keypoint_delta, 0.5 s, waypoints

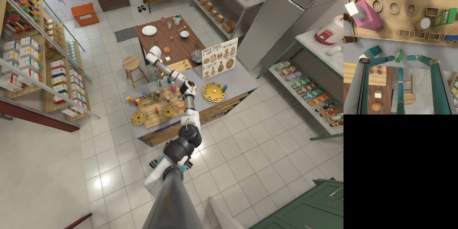R -129 926 753, 0 100 0, -100 0 1, 39, tips 0 -26 199, 22 13 199, -23 13 200. Base. Head -50 68. Camera 1041, 0 93 37, 100 0 0

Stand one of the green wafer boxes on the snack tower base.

R501540500504500499495500499i500500500m500501500 B500500500 E500500
